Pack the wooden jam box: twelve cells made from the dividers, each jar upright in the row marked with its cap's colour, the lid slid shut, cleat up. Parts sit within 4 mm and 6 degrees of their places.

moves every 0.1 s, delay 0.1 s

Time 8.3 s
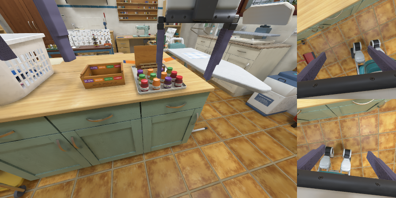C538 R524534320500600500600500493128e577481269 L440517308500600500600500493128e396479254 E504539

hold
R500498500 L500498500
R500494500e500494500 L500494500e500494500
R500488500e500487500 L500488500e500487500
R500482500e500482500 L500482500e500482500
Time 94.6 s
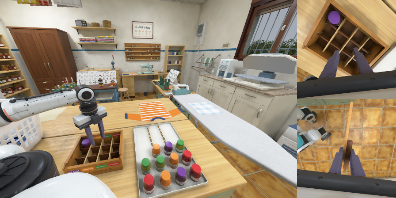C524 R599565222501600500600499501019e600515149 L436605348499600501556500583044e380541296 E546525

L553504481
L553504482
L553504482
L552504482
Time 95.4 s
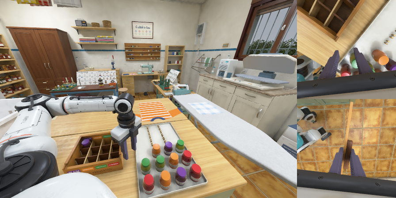C524 R599565222501600499600499501019e599515149 L478608332499600500556500583044e403545329 E546525

hold
hold
hold
hold
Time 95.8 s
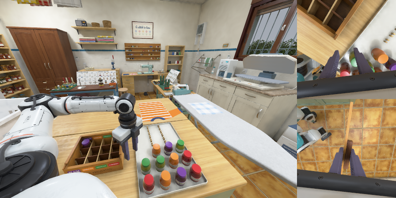C524 R599565222500600500600500501019e600515149 L479608332500600500556500583044e404545330 E546525

hold
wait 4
L506500495500500500514e505501505
Re499500500 L524502483e523479517
L537503470e541464525
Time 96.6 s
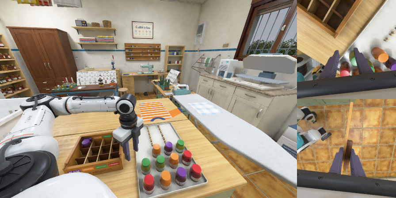C524 R599565222501600500600499501019e600515149 L481609331500600500556500583044e405545330 E546525

L543502458e555454530
L540501453e563446528
L528502461e555445516
L513502479e530458501
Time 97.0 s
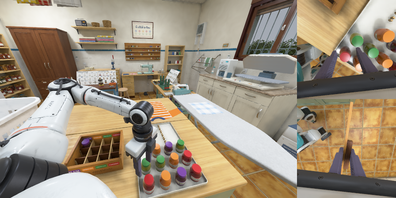C524 R599565222501600499600499501019e599514149 L495610315499600501557500583058e423533340 E546525

L504500492e509478497
Le501493498
hold
hold
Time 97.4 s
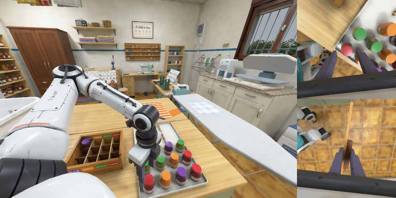C524 R599565222501600500600499501019e600514149 L497610312500600500556500583058e431521340 E546525

L500502501500502500500
L500504501500504500500e501507502
L501508500500508500500e500513505
L502512500500511500500e501515506
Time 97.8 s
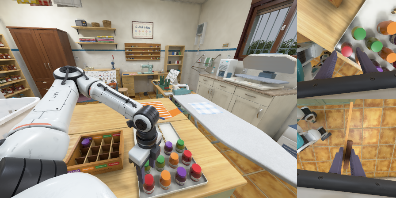C524 R599565222500600500600500501019e599514149 L498611312500600500560500580058e431522340 E546525

L502516500500510499500e502516505
L501518500500508499500e502517504
L500516500500505500500e502515504
L500513500e502511503
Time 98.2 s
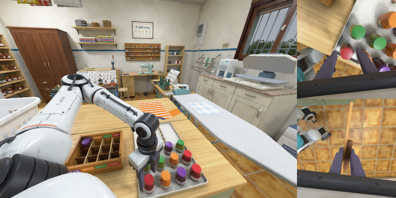C524 R599565222500600500600500501019e599514149 L498618312500600500570500571058e432529343 E546525

L500508500
hold
L500500500
L500499500500500500460
L500500500500500500460
L500500500500500500460
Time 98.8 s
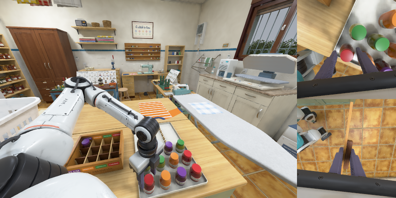C524 R599565222500600500600500501019e599514149 L498621312500600500571500571058e433532343 E546525

hold
hold
hold
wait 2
L500500500500500500461
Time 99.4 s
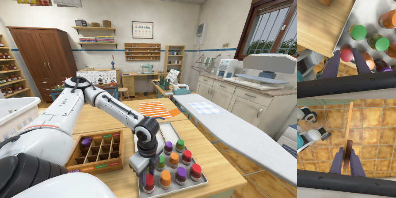C524 R599565222500600500600500501019e599514149 L498621312500600500571500571039e433532343 E546525

hold
L500499500
L500492500
L500482500
L500467500500499500500
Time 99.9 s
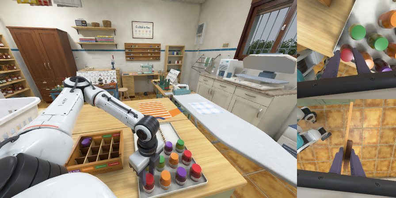C524 R599565222500600500600500501019e599514149 L498618312500600500571500571038e433531343 E546525

L499454501
L496450505500497500500
L489454510500496500500
L477471522500495500500
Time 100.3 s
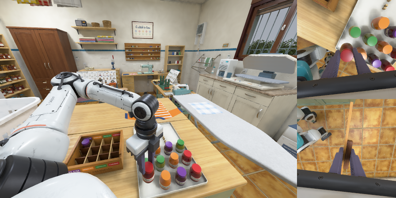C524 R599565222500600500600500501019e599514149 L497599314500600500568500573038e427527341 E546525

L466488532500495500500
L458498533500495501500
L454500530501496501500
L451501526501496501500
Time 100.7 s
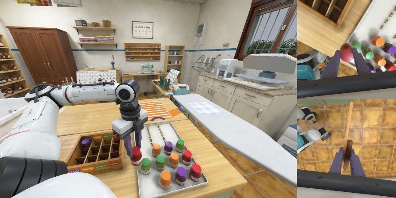C524 R599565222500600500600500501019e600515149 L482594326501600500563500577038e410537333 E546525

L450502524500495501500e467540468
L451502523500496501500e473535468
L455502521500496501500e478524470
L465501516e485511478
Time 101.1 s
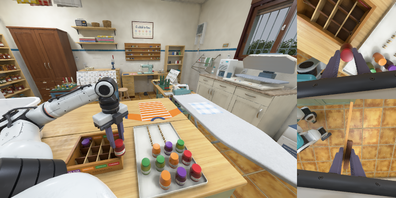C524 R599565222500600500600500501019e600515149 L461594337502600500559499581038e394554319 E546525

L477501511501498502500e490503486
L488500506e496499494
Le498499498
L499500500
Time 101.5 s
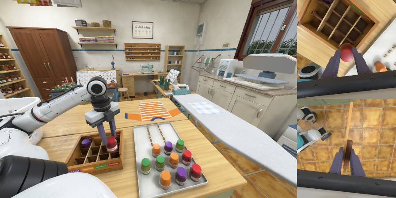C524 R599565222500600500600500501019e599514149 L453595341500600501557500582038e390557313 E546525

hold
L500501500
L501508499
L502516499e495495494
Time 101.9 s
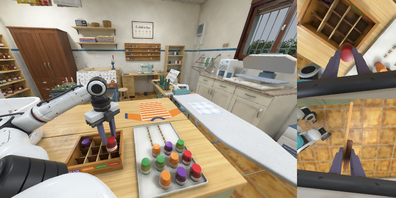C524 R599565222500600500600500501019e599514149 L453595341500600501556500583038e389557312 E546525

L503524498e492490491
L503528498499500499500e493492491
L502525499
L501521500
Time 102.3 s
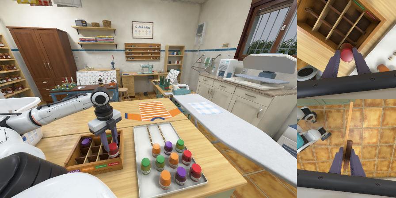C524 R599565222501600500600499501019e599515149 L454606340500600499556500583038e387554310 E546525

L501523499
L500526499
L500522500
L499515500
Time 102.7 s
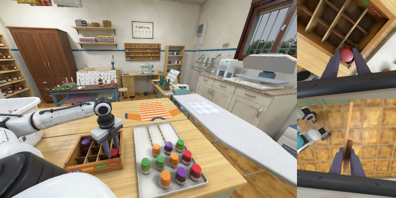C524 R599565222500600500600500501019e599514149 L454617340500600499557500582038e386553308 E546525

L500508500
L500502500
hold
hold
L500501500500500500510
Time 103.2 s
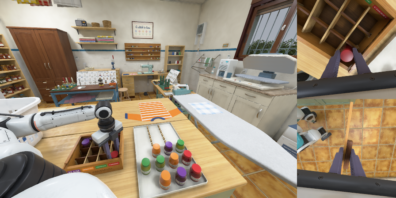C524 R599565222500600500600500501019e599515149 L454620340500600500557500582038e386553308 E546525

L500501500501500500506
hold
hold
L500496500
